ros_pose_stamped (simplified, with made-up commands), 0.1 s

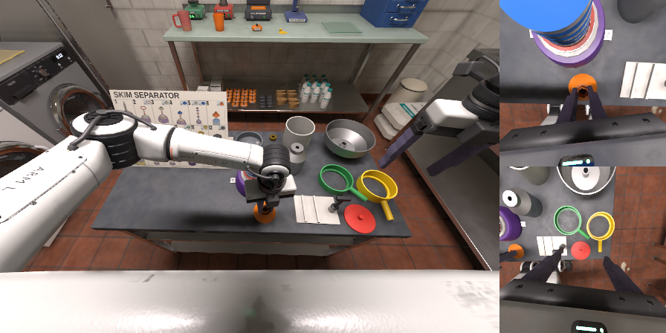R 386 -400 249, 0 0 -100, -21 -98 0, 104. L 353 -53 53, 1 0 -100, 14 -99 0, 24. Base. Camera 143 0 589, 58 0 -81, 0 -100 0
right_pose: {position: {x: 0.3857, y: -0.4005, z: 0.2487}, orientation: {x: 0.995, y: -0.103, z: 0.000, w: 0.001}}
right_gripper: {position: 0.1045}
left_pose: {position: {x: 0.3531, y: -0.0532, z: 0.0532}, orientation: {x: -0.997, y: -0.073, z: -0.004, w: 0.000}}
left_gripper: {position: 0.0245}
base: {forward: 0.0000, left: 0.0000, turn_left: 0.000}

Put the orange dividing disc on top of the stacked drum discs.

right_pose: {position: {x: 0.3857, y: -0.4002, z: 0.2491}, orientation: {x: 0.995, y: -0.103, z: 0.001, w: 0.001}}
left_pose: {position: {x: 0.3593, y: -0.0523, z: 0.1002}, orientation: {x: -0.998, y: -0.070, z: 0.000, w: 0.000}}
left_gripper: {position: 0.0185}
base: {forward: -0.0001, left: 0.0000, turn_left: 0.000}
